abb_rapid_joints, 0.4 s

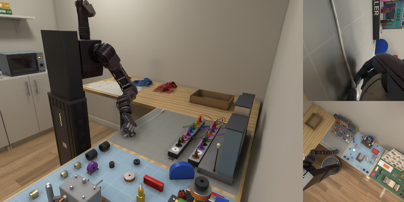R joints 38 0 133 130 -5 -50 -84, -59 -453 1, -67 -9 -74, 12 -99 0, 1, tips 15 30 89, 15 51 90, 5 37 57, -8 33 51, -17 33 46. Torso joints 663. Base. Camera -612 -1045 490, 74 58 -35, 63 -78 3
MoveAbsJ [38.3,0.2,133.3,129.8,-5.3,-50.1,-83.7], vmax, fine, tool0;
g_MoveTo 1.2;
Set_thumb [14.6,30.1,88.5];
Set_index [15.2,51.3,89.9];
Set_middle [5.2,36.6,57.0];
Set_ring [-8.3,33.5,51.4];
Set_little [-17.3,32.9,46.5];
Set_torso [662.8];
Set_base [0.0,0.0,0.0];

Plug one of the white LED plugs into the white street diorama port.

MoveAbsJ [38.6,0.6,132.6,132.1,-6.3,-52.4,-83.8], vmax, fine, tool0;
g_MoveTo 0.0;
Set_thumb [15.7,36.2,86.3];
Set_index [16.6,44.6,88.2];
Set_middle [5.2,36.7,53.4];
Set_ring [-8.3,33.4,48.8];
Set_little [-17.5,33.5,44.1];
